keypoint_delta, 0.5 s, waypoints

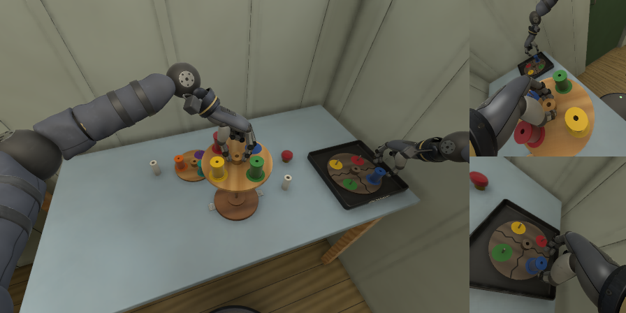R 499 542 444, 0 100 0, -12 0 99, 44, tips 15 17 125, 23 76 126, 6 76 125, -10 40 66, -21 39 59. L 6 405 366, 6 95 -29, -99 2 -14, 22, tips 15 -27 124, 24 -63 125, 7 -65 125, -10 -43 56, -22 -42 50. Base. Head 0 48. Camera 630, 0 74 67, 100 0 0

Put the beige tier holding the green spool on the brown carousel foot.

R501528500500500504501500495t500500500i500500500m500501501r500500500l500500500 L500551500514501502485501498t502478493i498510497m499512495r500501501l500500500 B500500500
